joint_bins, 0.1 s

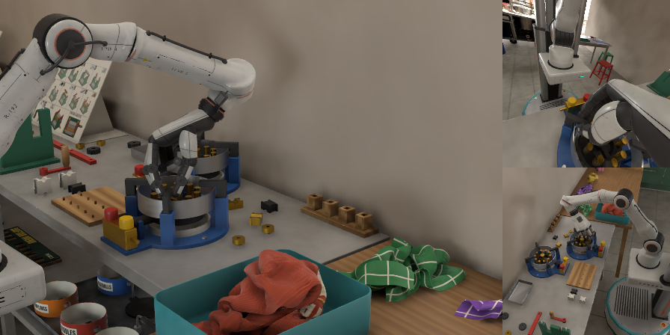R joints 12 37 76 -44 140 168, 509 -100 926, -28 -19 -94, -66 75 4, 8, tips 21 52 176, 33 81 178, 9 81 178, -14 61 80, -31 60 72. Torso joints 437. Base. Camera -455 -1437 1513, 64 70 -31, 74 -68 -1

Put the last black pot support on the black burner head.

128 128 128 128 128 128 0 126 117 133 129 134 130 128 133 131 128 128 128 128 128 128 128 128 128 128
